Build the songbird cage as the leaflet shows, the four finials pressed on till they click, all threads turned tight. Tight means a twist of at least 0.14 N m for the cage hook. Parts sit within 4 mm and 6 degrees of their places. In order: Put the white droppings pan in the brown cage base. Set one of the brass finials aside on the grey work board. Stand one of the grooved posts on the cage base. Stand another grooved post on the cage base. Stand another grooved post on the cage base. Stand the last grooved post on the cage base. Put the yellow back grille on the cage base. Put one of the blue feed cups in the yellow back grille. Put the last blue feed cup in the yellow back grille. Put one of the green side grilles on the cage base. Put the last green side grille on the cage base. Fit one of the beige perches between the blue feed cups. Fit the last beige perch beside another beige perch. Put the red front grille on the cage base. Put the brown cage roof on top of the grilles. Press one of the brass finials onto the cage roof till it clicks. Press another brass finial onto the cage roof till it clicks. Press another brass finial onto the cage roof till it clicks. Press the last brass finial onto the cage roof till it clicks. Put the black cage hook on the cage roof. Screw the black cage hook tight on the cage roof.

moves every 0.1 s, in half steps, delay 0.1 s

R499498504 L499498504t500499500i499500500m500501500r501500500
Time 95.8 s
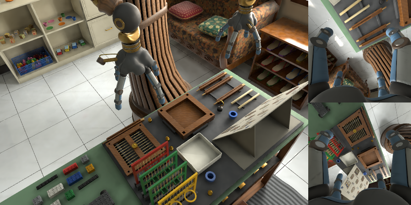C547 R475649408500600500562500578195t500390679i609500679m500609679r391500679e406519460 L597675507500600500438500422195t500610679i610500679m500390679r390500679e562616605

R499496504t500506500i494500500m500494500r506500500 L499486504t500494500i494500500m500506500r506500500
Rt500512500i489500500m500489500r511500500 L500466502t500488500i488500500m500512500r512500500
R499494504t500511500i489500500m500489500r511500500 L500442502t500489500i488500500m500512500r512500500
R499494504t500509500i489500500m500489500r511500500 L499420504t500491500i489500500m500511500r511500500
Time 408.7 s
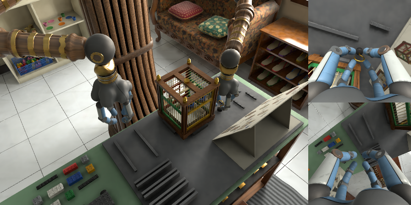C547 R458657382500600500577500436031t500475679i524500679m500525679r475500678e355571397 L572726452500600500599500514040t500530679i530500679m500470679r470500679e604626546

L500530502
L500522502
L500512502
L500506502
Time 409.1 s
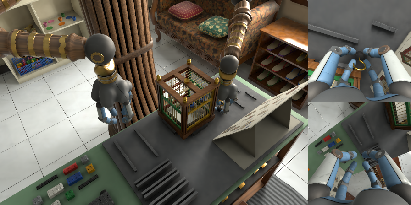C547 R458657382500600500577500436031t500475679i524500679m500525679r475500678e356571397 L572734452500600500599500514040t500530679i530500679m500470679r470500679e602629546

hold
hold
hold
Lt500494500i495500500m500505500r505500500
hold
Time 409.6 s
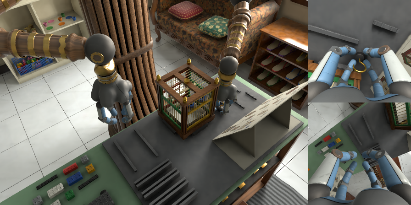C547 R458657382500600500577500436031t500475679i524500679m500525679r475500678e356571397 L572734452500600500599500514039t500529679i530500679m500471679r470500679e602629546

Lt500494500i495500500m500505500r505500500
Lt500494500i495500500m500505500r506500500
Lt500494500i495500500m500505500r505500500
Lt500494500i494500500m500505500r506500500
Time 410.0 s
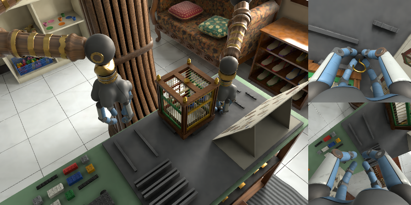C547 R458657382500600500577500436031t500475679i524500679m500525679r475500678e356571397 L572734452500600500599500514026t500521679i524500679m500476679r477500679e602629546

Lt500500499i499500499m500500499r503500499
Lt500491495i489500494m500512494r511500494
Lt500484491i478500487m500523487r522500487
Lt500479487i471500481m499530481r528500481
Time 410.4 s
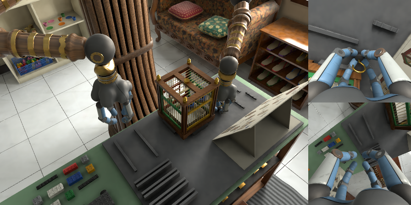C547 R458657382500600500577500436031t500475679i524500679m500525679r475500678e356571397 L572734452500600500599500514022t500519679i522500679m501478679r480499679e602629546

L502498502t500480488i472500482r527501483
L502494502m499529482
L501484504
L503472507500498500500
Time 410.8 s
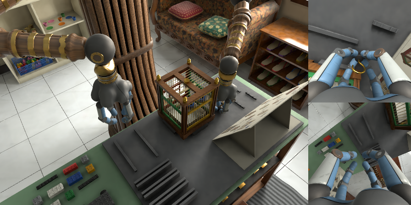C547 R458657382500600500577500436031t500475679i524500679m500525679r475500678e356571397 L572734452500600500599500514020t500518678i520500678m501479678r481499678e602629546

L506454511500494500500
L509434516500488500500e521476517
L514420521500484500500
L515410526500482502500
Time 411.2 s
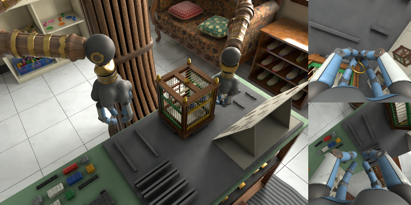C547 R458657382500600501577500436031t500475679i524500679m500525679r475500678e355571397 L573722454501600500598499520020t500518678i520500678m501479678r481499678e605626549

L519402528502480502500
L518400530502478500500
L515402528502476500500i473498483r526502484
L507406524502474500500
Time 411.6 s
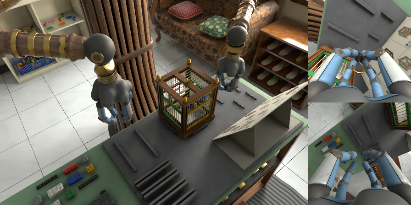C547 R458657382500600500577500436031t500475679i524500679m500525679r475500678e355571397 L577700460500600500593500536020t500518678i520500678m501479678r481499678e610620558

L495412515500470500500
L477420503500466500500
L455428491502462500500
L435438480502456502500e502494439
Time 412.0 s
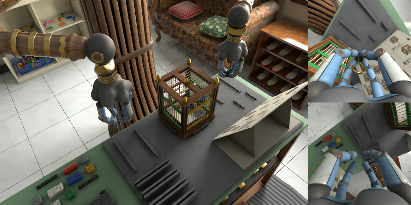C547 R458657382500600500577500436031t500475679i524500679m500525679r475500678e356571397 L575681462501600499582500557020t500518678i520500678m501479678r481499678e611617561

L422444472502452500500e521460419
L417444468500452500500e526436403
L415446468500452502500e516442401
L415448468500450502500e505450399
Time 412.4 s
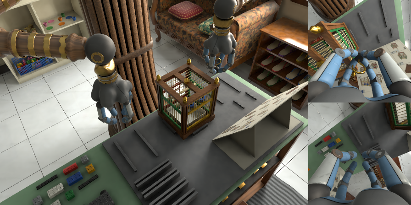C547 R458657382500600500577500436031t500475679i524500679m500525679r475500678e356571397 L558669456501600500556500583020t500518678i520500678m501479678r481499678e614610545

L415454468500452502500e497452397
L413464468500452502500e486464401
L415480468500456502500e469494412
L425494470500462502500e464510427
